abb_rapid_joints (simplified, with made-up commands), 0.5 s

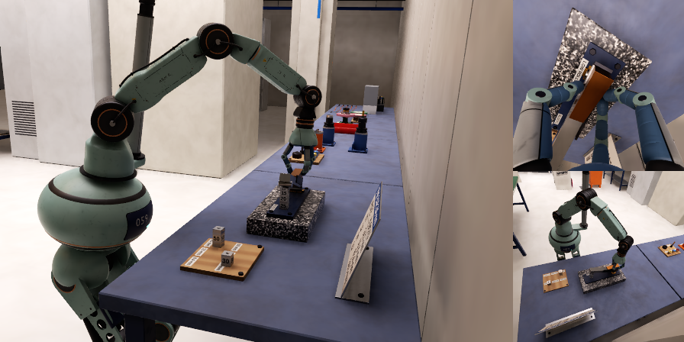R joints -32 39 78 -7 59 36, 485 299 933, -2 -5 -100, 100 -1 -2, 24, tips 0 -33 146, 11 11 142, -6 11 143. Torso joints 266. Base. Camera 731 -1112 1298, -26 93 -25, 96 28 4
MoveAbsJ [-31.8,38.8,77.6,-7.5,59.0,36.4], v10, fine, tool0;
g_MoveTo 24.4;
Set_thumb [0.0,-33.1,145.8];
Set_index [10.5,10.8,141.7];
Set_middle [-5.8,11.0,142.5];
Set_torso [266.2];
Set_base [0.0,0.0,0.0];

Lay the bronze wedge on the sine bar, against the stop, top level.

MoveAbsJ [-32.0,38.1,77.2,-7.4,60.3,36.3], v20, fine, tool0;
g_MoveTo 60.6;
Set_thumb [0.0,-38.9,146.5];
Set_index [32.1,19.6,146.4];
Set_middle [-32.9,19.5,146.6];
Set_base [0.0,-0.1,0.0];
